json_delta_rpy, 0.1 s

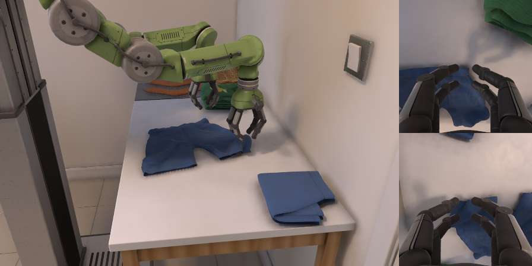R 560 -65 862, 1 0 -100, -98 -19 -1, 21, tips 19 -19 146, 18 19 147, -18 19 147, -18 -19 147. L 467 206 859, 0 -1 -100, 99 17 0, 24, tips 19 20 147, 18 -20 146, -18 -20 147, -18 20 147. Base. Camera 308 -971 1336, 11 89 -45, 99 -12 -1

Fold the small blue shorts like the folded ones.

{"right": {"position": {"x": 5.5, "y": 2.2, "z": -2.3}, "rotation": {"roll": 0.0, "pitch": 0.2, "yaw": 0.0}}, "left": {"position": {"x": -1.3, "y": 0.3, "z": -0.7}, "rotation": {"roll": 0.4, "pitch": 0.1, "yaw": 1.3}}}
